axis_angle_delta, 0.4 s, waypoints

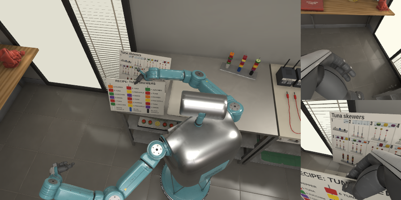R 592 130 269, 15 73 -67, 73 -54 -42, 0, tips 15 40 123, 21 51 125, 8 52 125. L 218 684 340, 37 -64 -67, -52 -74 42, 36, tips 15 -21 125, 21 -72 126, 4 -72 125. Base. Camera -263 360 1433, 49 -19 -85, -44 -89 -6

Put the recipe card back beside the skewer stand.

right position: -0.9 -1.1 7.8; rotation: 0.02 0.02 1.00 7.5; thumb: 0.6 3.3 -1.8; index: -0.1 -2.2 -1.2; middle: -0.3 -1.2 -0.7
left position: 0.0 0.0 0.0; thumb: 0.0 0.0 0.0; index: 0.0 0.0 0.0; middle: 0.1 0.0 0.0
